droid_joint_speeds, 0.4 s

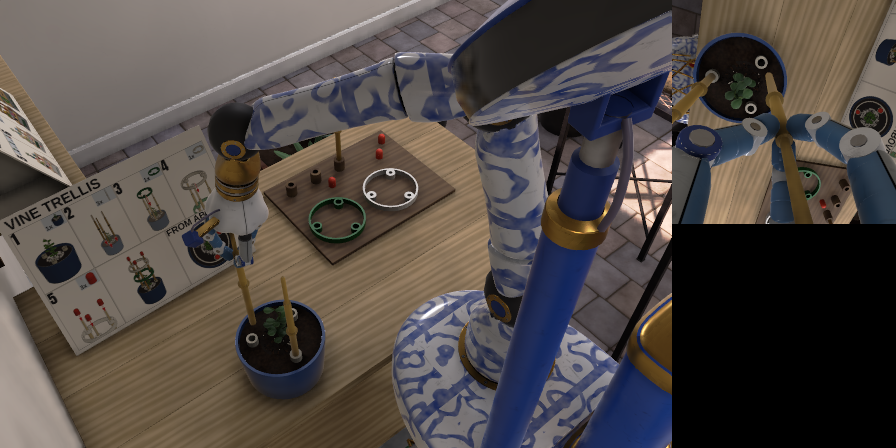R joints 0 11 49 100 -9 63 65, 380 303 318, 11 12 -99, 97 -24 8, 7, tips 0 -12 147, 9 5 147, -10 5 147. Torso joints 592. Base. Camera -258 543 1101, 56 -38 -74, -60 -80 -5

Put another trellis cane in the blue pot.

[-0.11, 0.01, 0.02, 0.02, -0.04, -0.03, 0.15, 1.00, 0.000, 0.000, 0.000, 0.000, 0.000, 0.000, 0.000, 0.000, 0.000, 0.000, 0.000, 0.000, 0.000]
